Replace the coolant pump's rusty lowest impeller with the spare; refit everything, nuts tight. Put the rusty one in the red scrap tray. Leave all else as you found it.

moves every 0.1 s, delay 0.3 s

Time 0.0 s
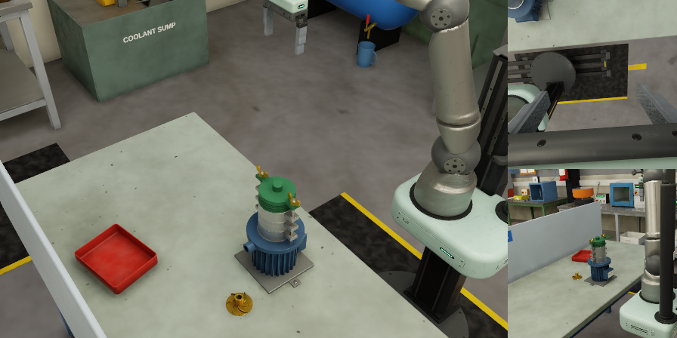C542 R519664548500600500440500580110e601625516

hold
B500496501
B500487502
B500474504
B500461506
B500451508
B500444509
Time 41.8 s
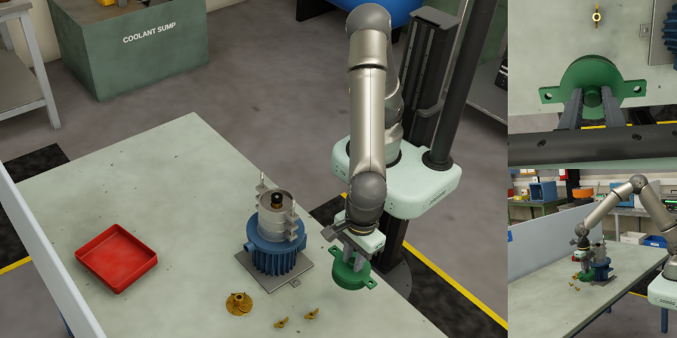C542 R558750439500600500440500580023e561637512

R500527500
R500520500e493510490
R500514500
R499507501
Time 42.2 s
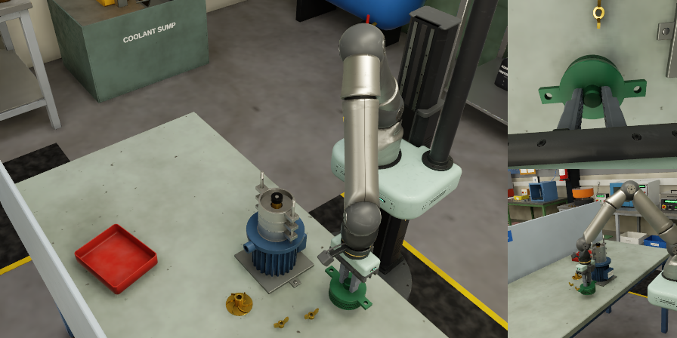C542 R558764439500600500440500580023e559642505

R500502501
R500500500
hold
hold
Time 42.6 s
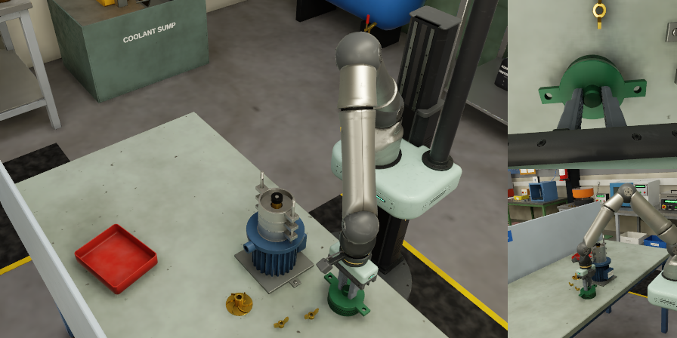C542 R558770439500600500440500580023e557646502

R500500500500500500518
hold
hold
hold
R500497500
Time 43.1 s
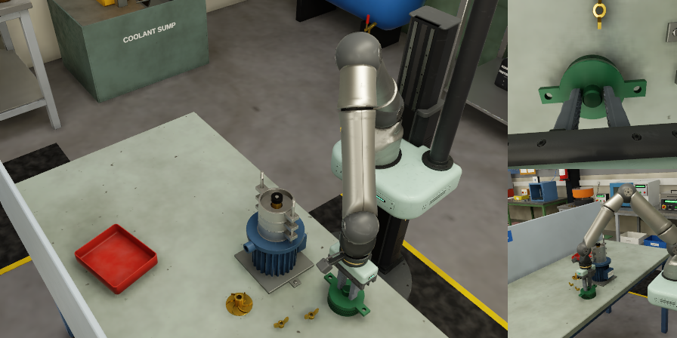C542 R558770439500600500440500580041e557646502

R500490500
R500481500
R500472500500502500500
R499463501500505500500
R497454502500509500500
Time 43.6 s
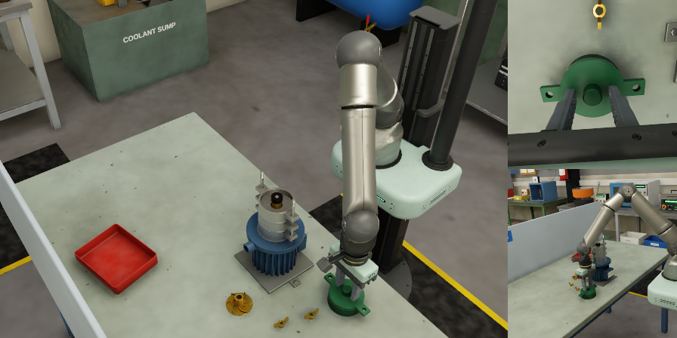C542 R558768439500600500440500580041e557645503

R493448505500512500500
R489444508500514500500
R485443511501515500500
R481445514501516499500
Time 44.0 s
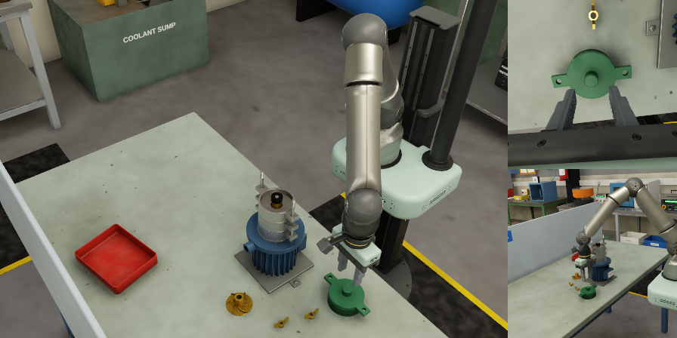C542 R557752439500600500446500584041e561638511

R475449518500518499500
R469453521500519500500
R466459524500519500500
R462467527500519500500
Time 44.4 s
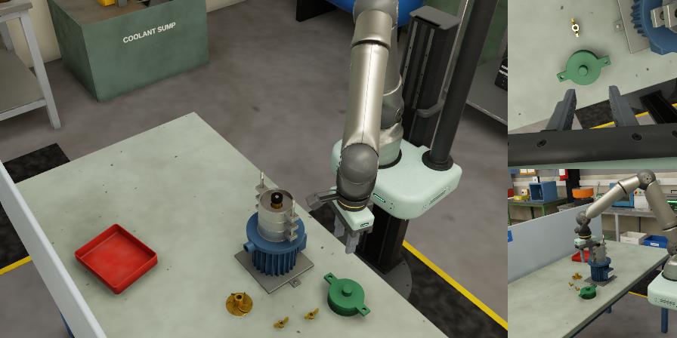C542 R549724445500600500470500595041e569628527

R460476528501518500500
R460487528501518500500
R463499526500518500500
R469510523500517500500
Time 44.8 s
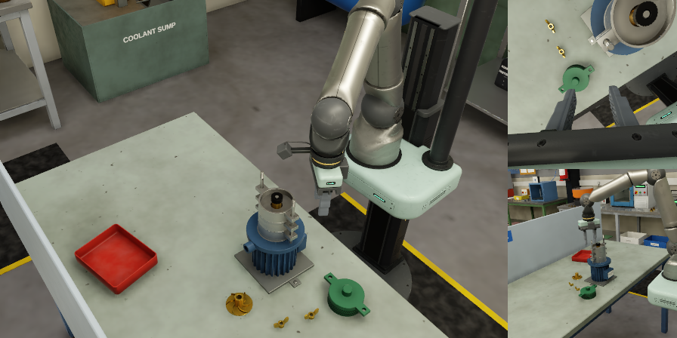C542 R536709455500600499495501600041e572625534

R476520517501516500500
R483527511501514501500
R490528507500512501500
R496524503500510500500
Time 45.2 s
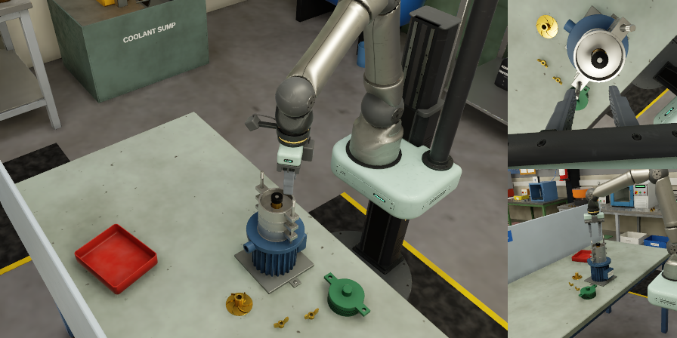C542 R519708467501600500525500597041e569625537

R499519502500507500500
R500514500
R500507500
hold
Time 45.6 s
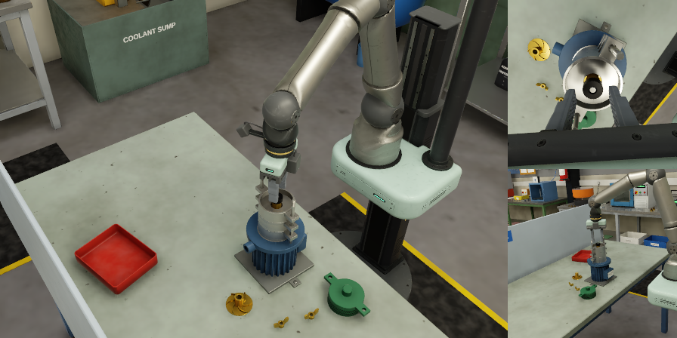C542 R515720469500600500541500591041e566627535

R500500500
hold
hold
R500500500500500500460
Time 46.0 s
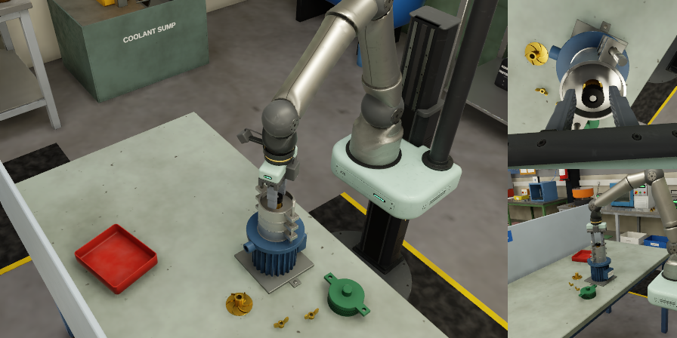C542 R515723469500600500542500591041e566627535

hold
hold
hold
R500500499500487500500
R500500499500463500500e494500505
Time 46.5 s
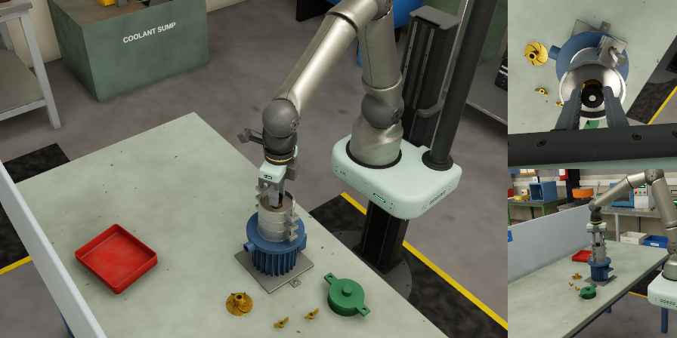C542 R515723470500600500542500591026e566627535

R499500500500446500500
R499500499500441500500
R499500499500441500500
R499500499500441500500
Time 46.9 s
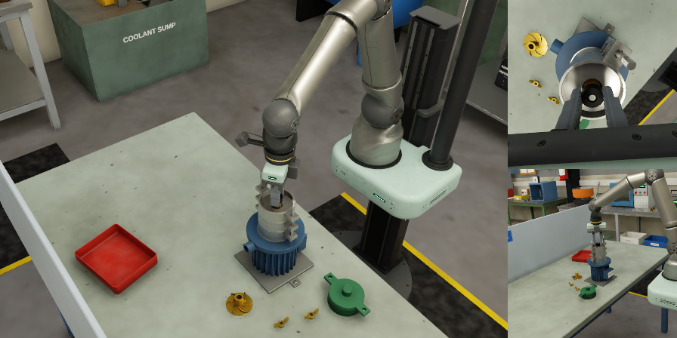C542 R515723470500600500507500600026e564627536

R499500499500440500500
R499500499500440500500
R500500499500441500500
R500500499499441500500
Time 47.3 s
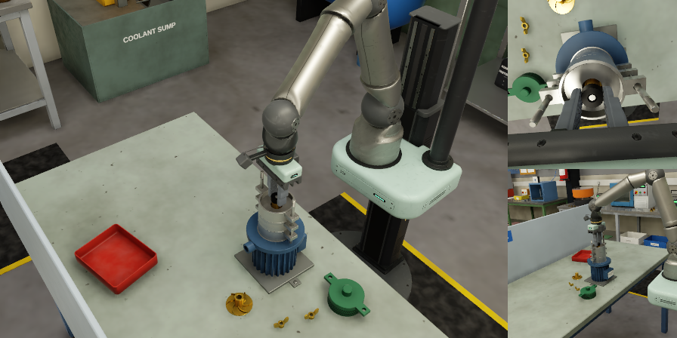C542 R515722470500600500427500568026e562627538

R500500499500440500500
R500500499500440500500
R500500499500441500500e489503508
R500500499500441500500
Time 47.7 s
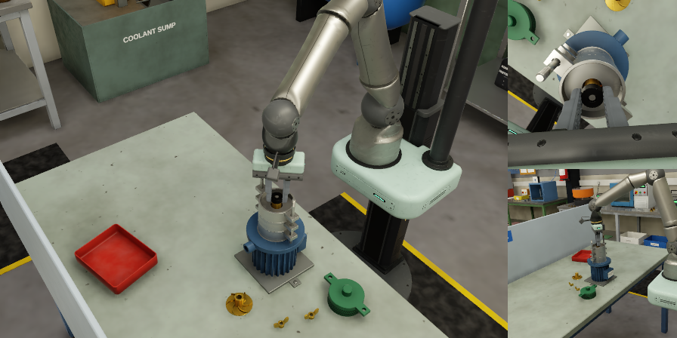C542 R515722470500600500401500486026e560628539

R500500499500441499500
R501500499500441499500
R501500499500441500500
R501500499500441500500
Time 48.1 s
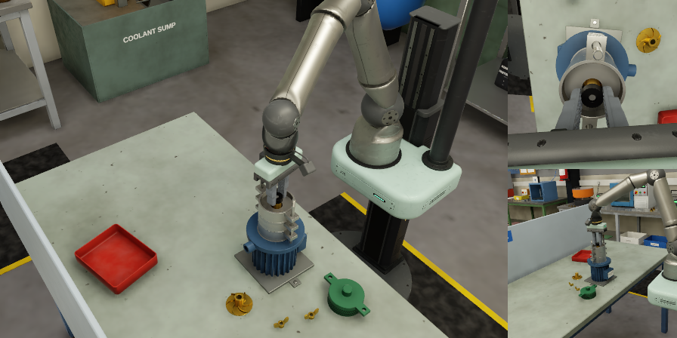C542 R515722470500600500449500414026e555629543

R501500499500454499510
R501500499500478499500
hold
R500500501500500500500
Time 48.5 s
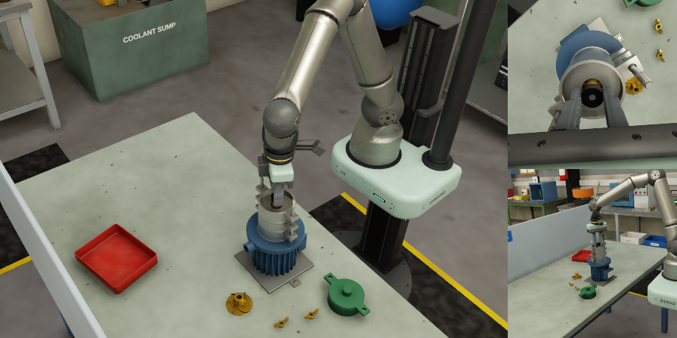C542 R515722469499600500533500405026e551630546

R499501501500513500500
R500501500500537500500
R500500500500554500500
R500499500500558500500
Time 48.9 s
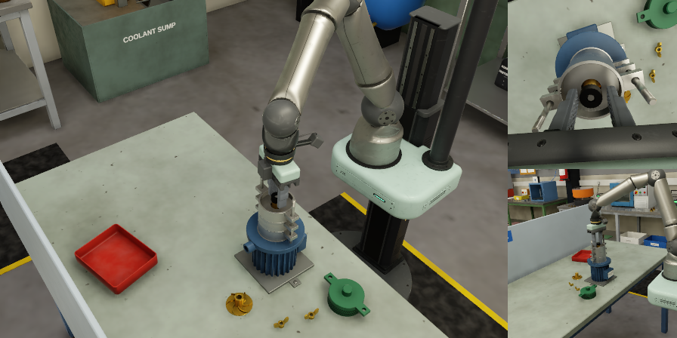C542 R515722469500600500541500409036e551630545

R500500500500558500500
R500500500500559500500
R500500500500559500500
R500500500500559500500
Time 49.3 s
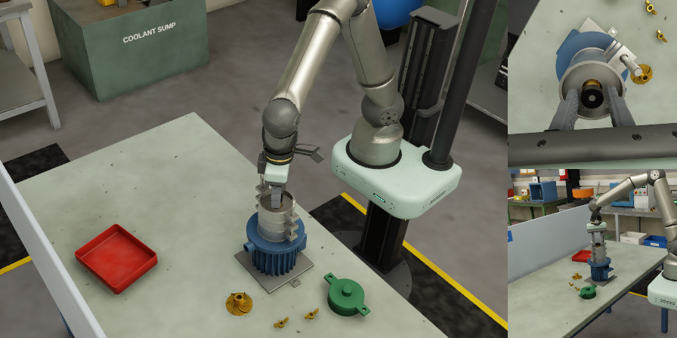C542 R515722469500600500475500403036e555629543

R500500500500559500500
R500500500500559500500
R500500500500559500500
R500500500500559500500
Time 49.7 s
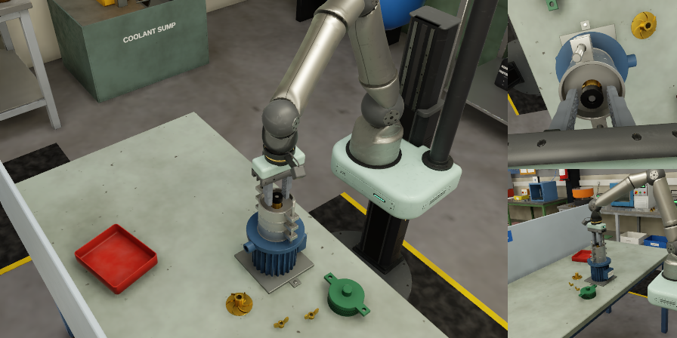C542 R515722469500600500405500470036e560628539

R500500500500559500500
R500500500500558500500
R500500500500558500500e502500498
R500500500500559500500
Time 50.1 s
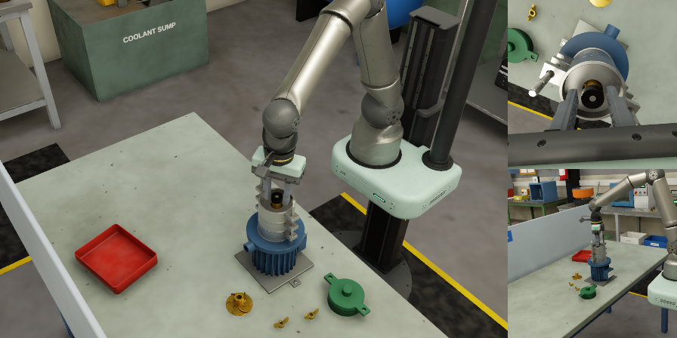C542 R515722469500600500411500546036e562627538

R499500500500559500500
R500499500500559500500
R500500500499559500500
R500500500499559500500
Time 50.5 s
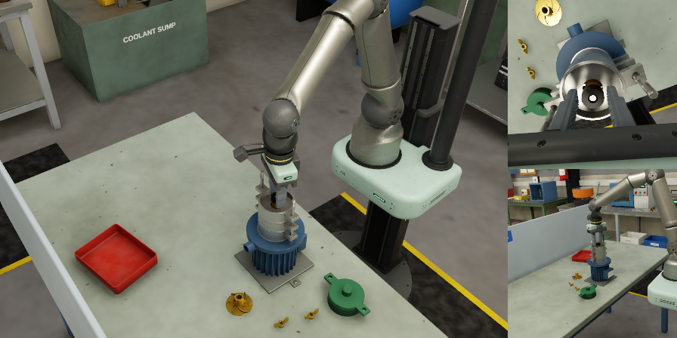C542 R515722469500600500480500598036e564627536

R500500500500559500500
R500500500500559500500
R500500500500559500500
R500500500500558500500
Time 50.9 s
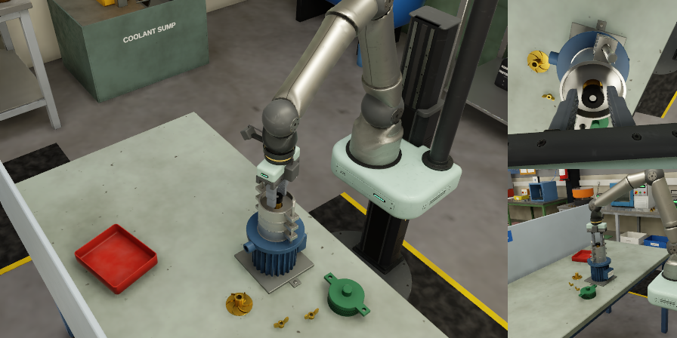C542 R515722469500600500572500569036e567627534

R500500500500545500464
R500500500500522500500
hold
hold
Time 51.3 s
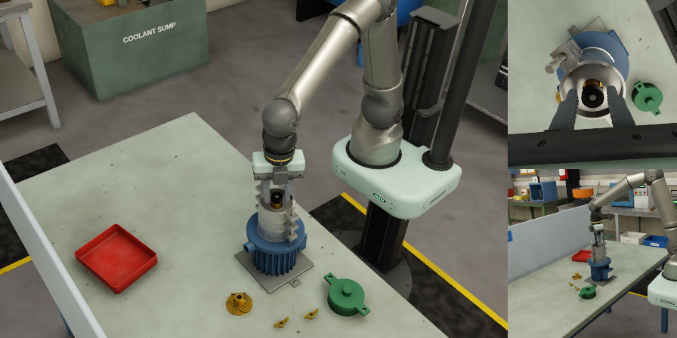C542 R515722469500600500600500490036e568627533

R500500500500486500500
R500500500500463500500
R500500500500447500500
R500500500500442500500
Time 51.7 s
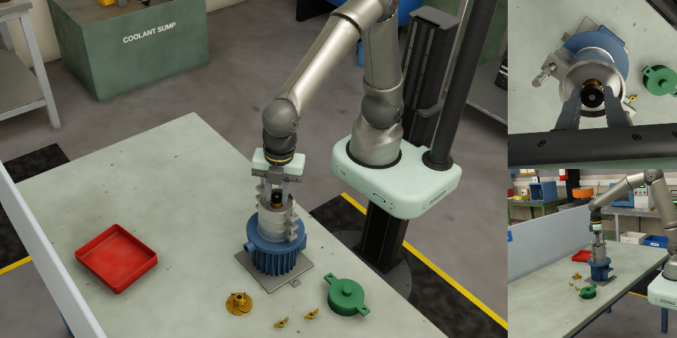C542 R515722469500600500598500479027e568627532

R500500500500441500500
R500500500500441500500e493500506
R500500500500441500500
R499500500500441500500
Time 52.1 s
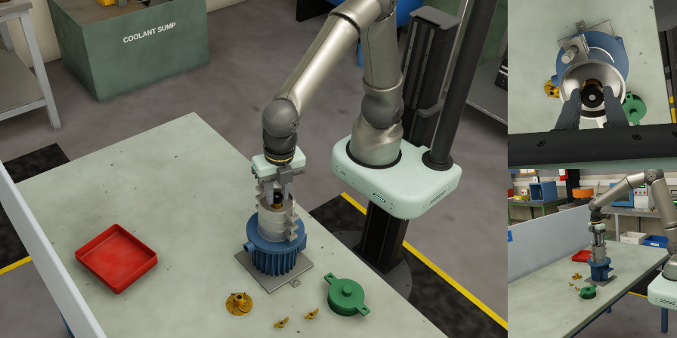C542 R515722469500600500588500547027e567627534

R499500500500441500500
R499500499500441500500
R499500499500441500500
R499500499500441500500
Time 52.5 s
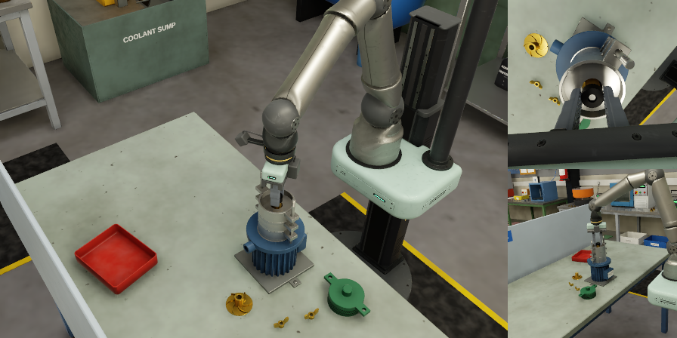C542 R515722469500600500518500598027e565627536

R499500499500441500500
R499500499500441500500
R500500499500441500500
R500500499500441500500
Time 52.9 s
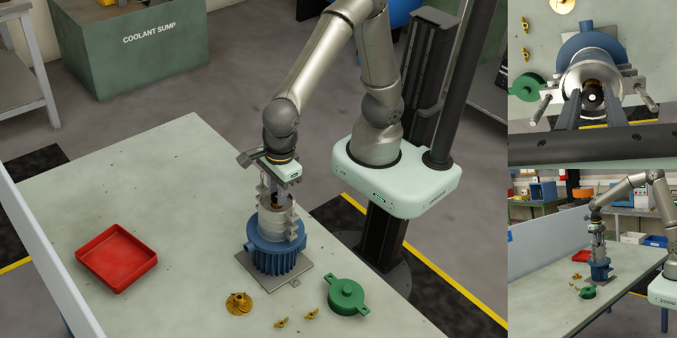C542 R515722470500600500427500568027e562627538

R500500499500441500500e491502506
R500500499500441500500
R500500499500441500500
R500500499500441500500
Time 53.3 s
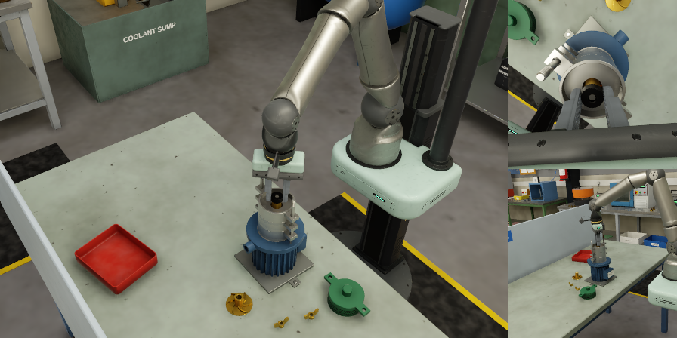C542 R515722470500600500401500486027e560628540

R500500499500441500500
R501500499500441500500
R501500499500441500500e487504509
R501500499500441500500
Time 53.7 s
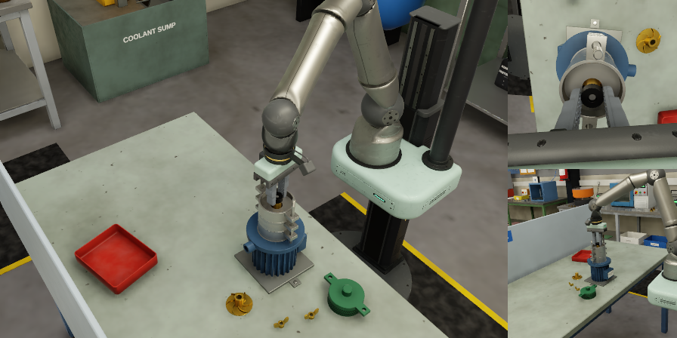C542 R515722470500600500440500420027e557628542

R501500499500454500500
R501500500500478499500
hold
hold
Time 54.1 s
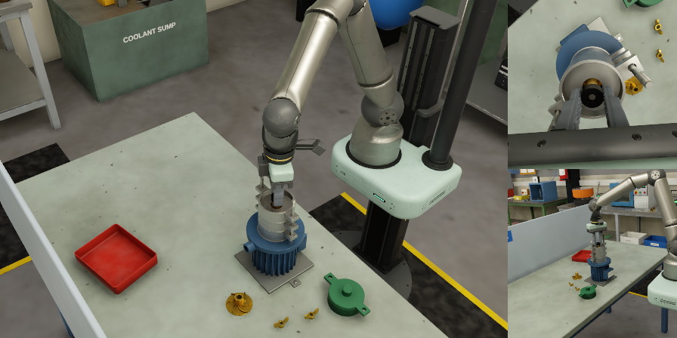C542 R515722469499600500525500403027e552630545

R501500500500500500510
R501500500500500500509
R500500500
hold
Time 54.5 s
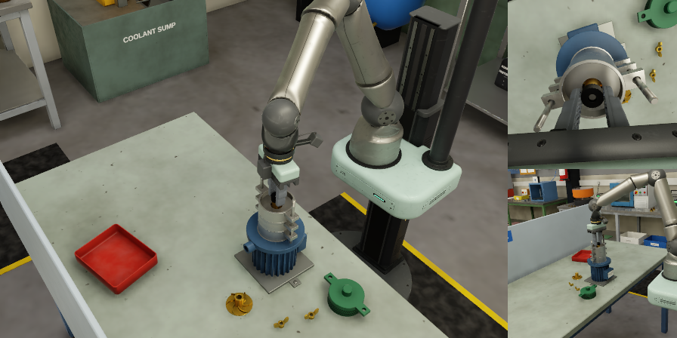C542 R515722469500600500543500410027e551630546

R500500500500505500500
R500500500500525500500
R500500500500547500500
R500500500500557500500
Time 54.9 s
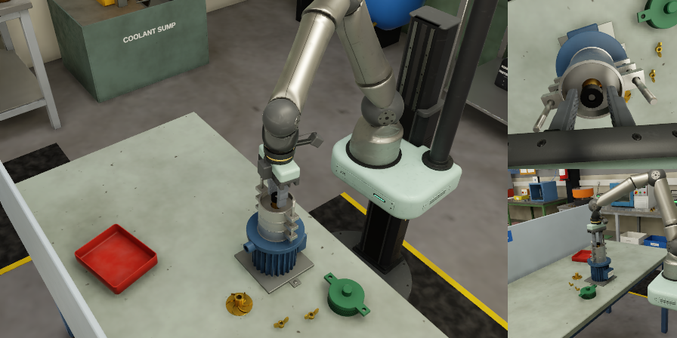C542 R515722469500600500542500409036e551630546

R500500500500559500500
R500500500500559500500
R500500500500558500500
R500500500500558500500
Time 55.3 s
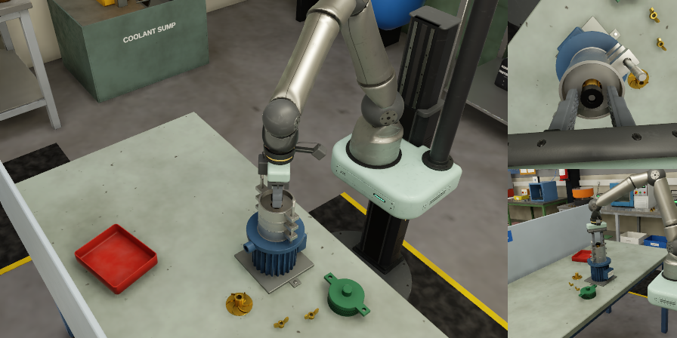C542 R515722469500600500485500401036e555629543

R500500500500559500500
R500500500500559500500
R500500500500559500500
R500499500500559500500
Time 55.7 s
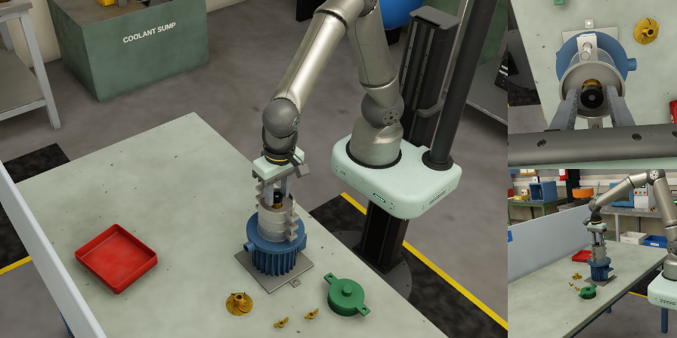C542 R515722469500600500409500459036e560628540

R500499500500559500500
R500500500500559500500
R500501500500559500500
R500500500500559500500
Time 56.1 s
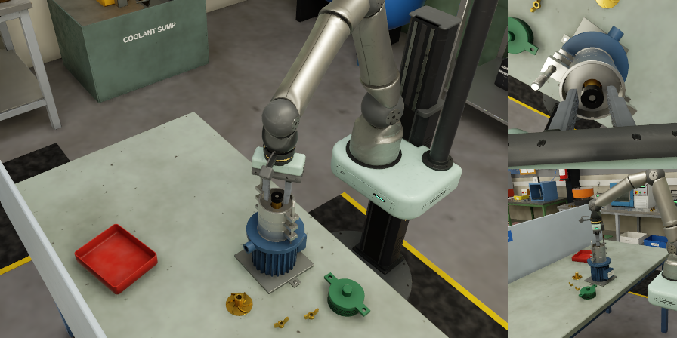C542 R515722469500600500411500546036e563627537

R500500500500559500500
R500500500500559500500
R500500500500558500500e502500499
R500500500500559500500
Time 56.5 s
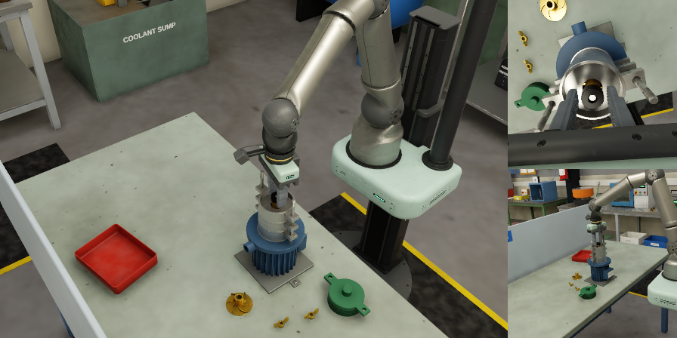C542 R515722469500600500469500595036e564627536

R500500500500559500500
R500500499500559500500
R500500500500559500500
R500500500500559501500
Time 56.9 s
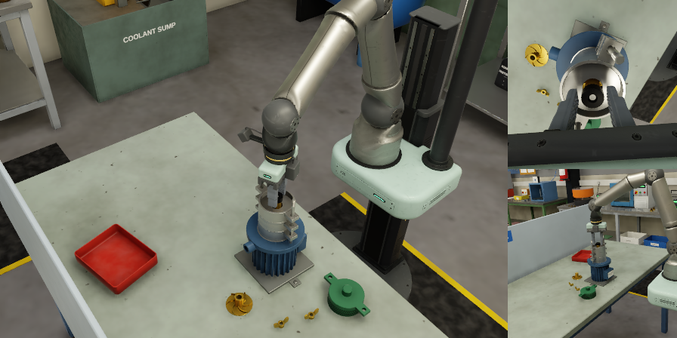C542 R515722470500600500564500577036e566627534

R500500500500554501464
R500500500500534500500
hold
R500500500500502500500
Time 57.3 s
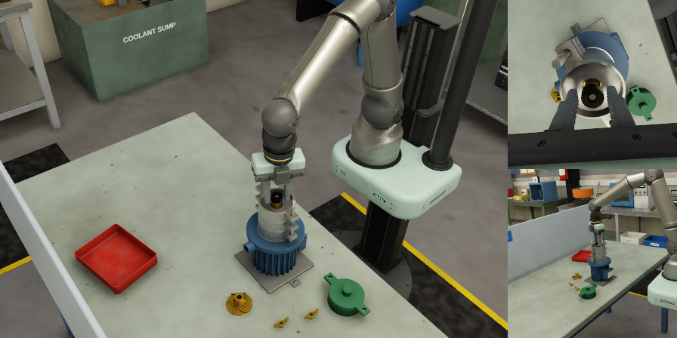C542 R515722469500600500600500500036e568627533

R500500500500496500500
R500500500500475500500
R500500500500453500500
R500500500500443500500
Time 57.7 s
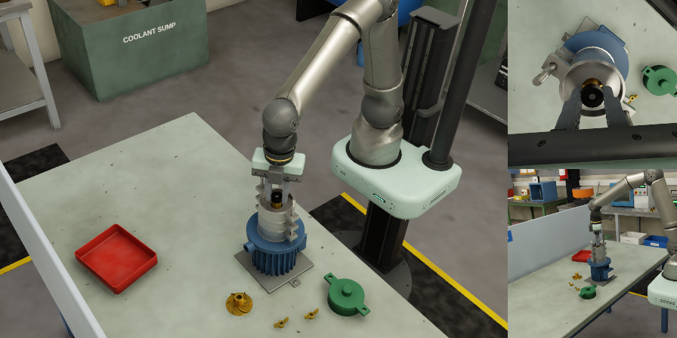C542 R515722469500600500598500480026e568627533

R500500500500441500500
R500500500500441500500
R499500500500441500500
R499500500500441500500e493500506
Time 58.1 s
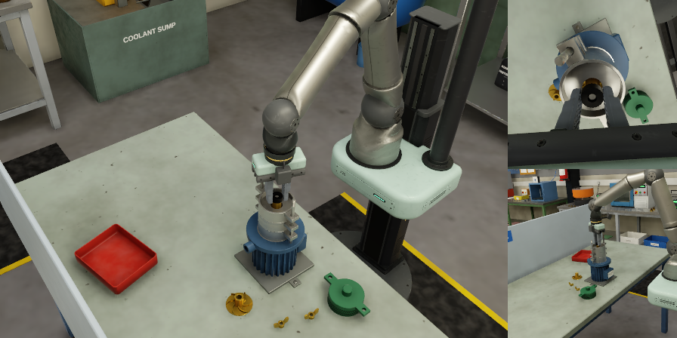C542 R515722469500600500593500537026e567627534

R499500500500441500500
R499500500500441500500
R499500499500441500500
R499500499500441500500
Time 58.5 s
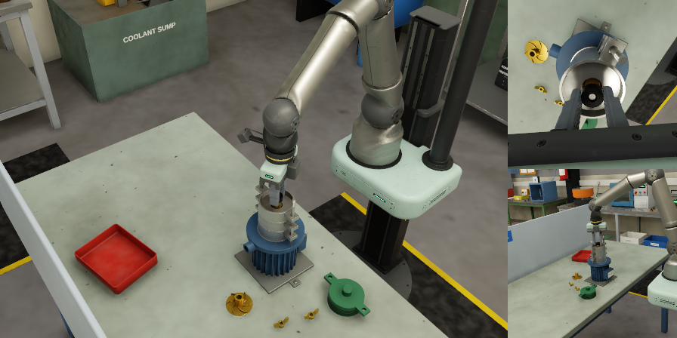C542 R515722469500600500529500596026e565627535

R499500499500441500500
R499500499500441500500
R499500499500441500500
R499500498500441500500
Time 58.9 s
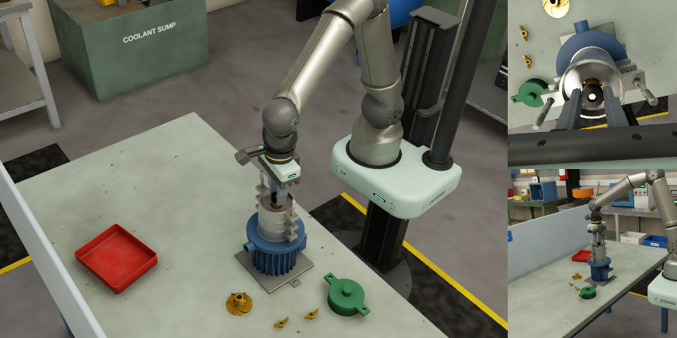C542 R515722470500600500444500583026e563627537

R500500498500441500500
R500500498499441500500e492502507
R500500498499441500500
R500500498500441500500
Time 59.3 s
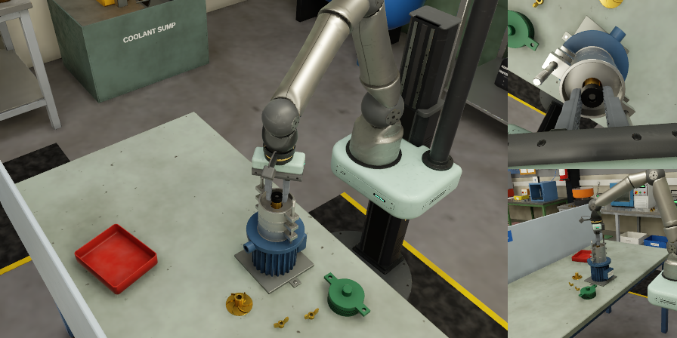C542 R515722470500600501400500497026e560627539

R501500498500441500500
R501500499500441499500
R501500499500441499500
R501500499500441500500
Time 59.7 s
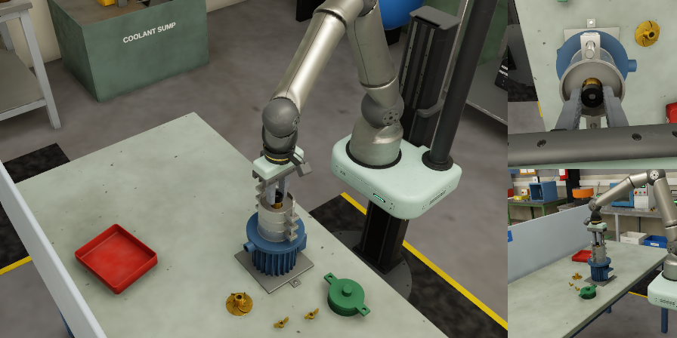C542 R515722470500600501431500427026e558628541

R501500499500445500510e486504509
R501500499500465499500
hold
R501500500500498500500
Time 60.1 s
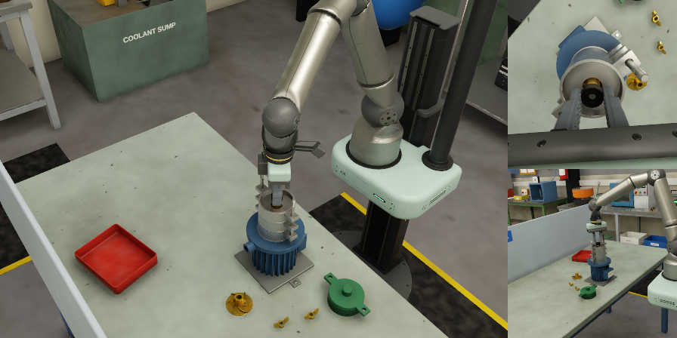C542 R515722470499600500513500401026e554629544

R500500500500504500500
R500500500500525500500
R500500500500547500500
R500500500500557500500
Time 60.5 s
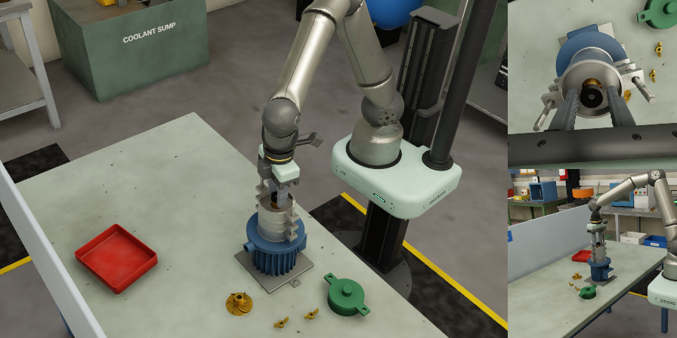C542 R515722469500600500543500410036e551630546

R500500500500559500500
R500500500500559500500
R500500500500559500500
R499500500500559500500
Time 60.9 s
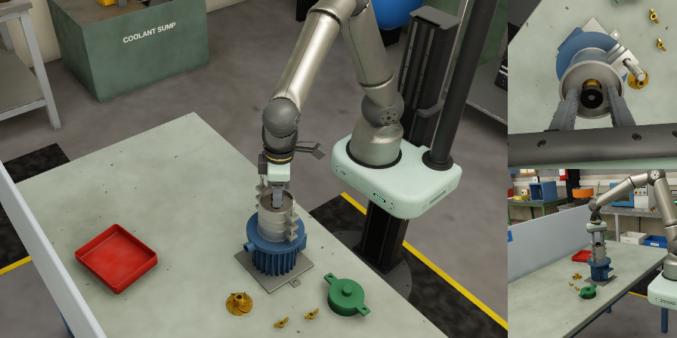C542 R515722469500600500475500403036e556629542

R500499500500559500500
R500500500500559500500
R500500500500558500500
R500500500501558500500
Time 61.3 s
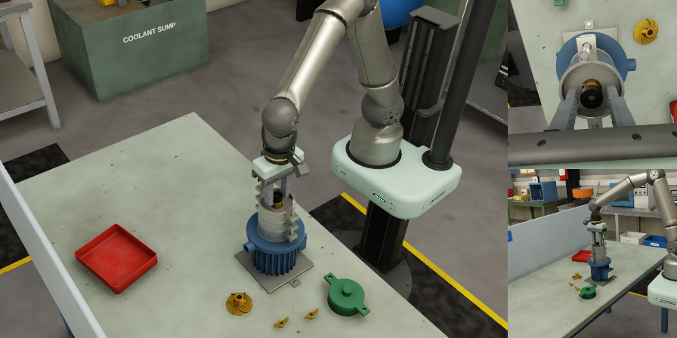C542 R515722469500600500409500460036e560628540

R500500500500559500500
R500500500500559500500
R501500501500559500500
R500500500500559500500
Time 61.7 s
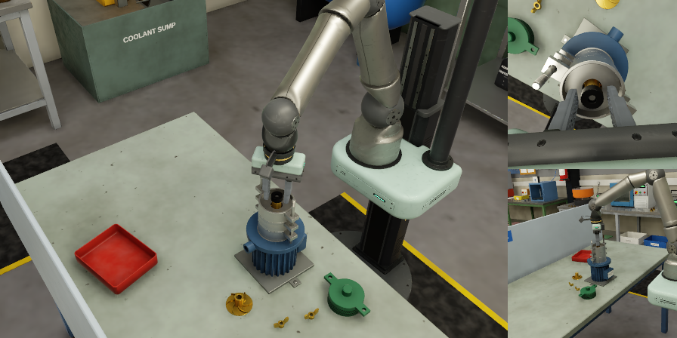C542 R515722469500600500406500535036e562627538

R500500500500559500500
R500500500500559500500
R500500500500559500500e502500499
R500500500500559500500
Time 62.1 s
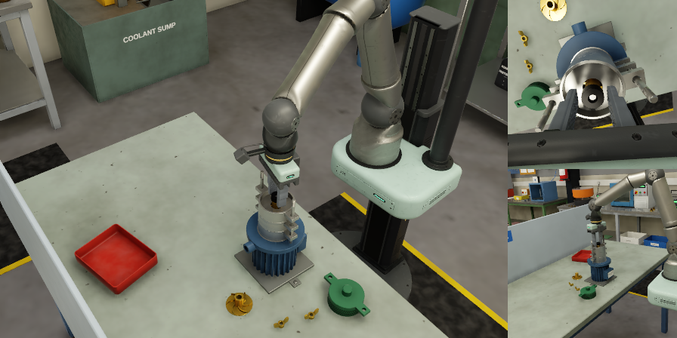C542 R515722469500600500469500595036e565627536

R499500500500559500500
R500500500500559500500
R500500500500559500500
R500500500500559500500
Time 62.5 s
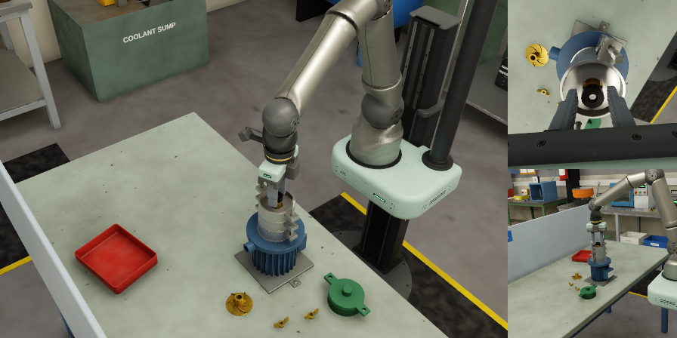C542 R515722469500600500564500577036e566627534

R500500500500555501500
R500500500500534501500
hold
hold
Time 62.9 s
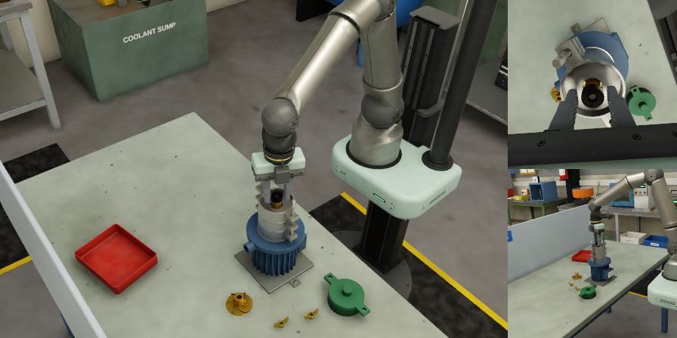C542 R515722469500600500600500499036e568627533

R500500500500500500500
hold
R500500500500500500464
hold
hold
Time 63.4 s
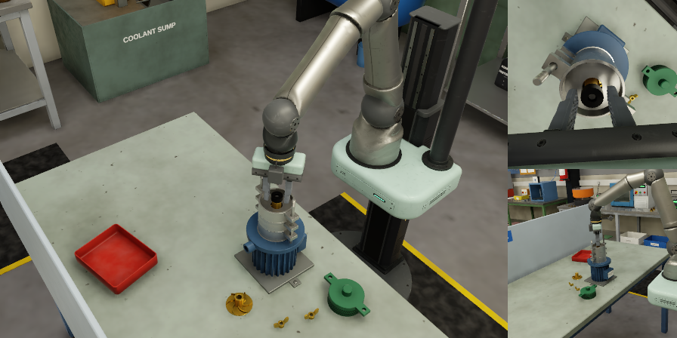C542 R515722469500600500598500479036e569627533

hold
R500500500500496500500
R500500500500475500500
R500500500500453500500
